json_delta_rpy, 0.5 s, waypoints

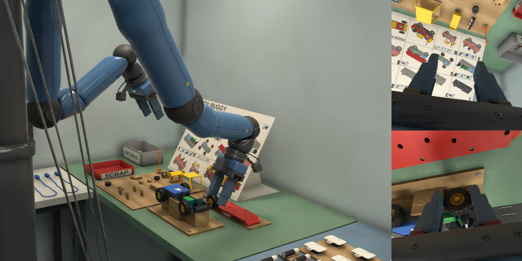R 457 -61 63, -45 0 -89, -1 -100 0, 43. L 440 282 258, 50 7 -87, -14 99 0, 56. Base. Camera -414 -1189 595, 56 80 -23, 82 -57 2

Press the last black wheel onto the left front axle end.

{"right": {"position": {"x": -4.3, "y": -0.8, "z": 0.4}, "rotation": {"roll": 0.0, "pitch": 0.0, "yaw": 0.5}, "grip": 0.35}, "left": {"position": {"x": 0.7, "y": 0.0, "z": -0.4}, "rotation": {"roll": 0.0, "pitch": 0.1, "yaw": 0.0}}}
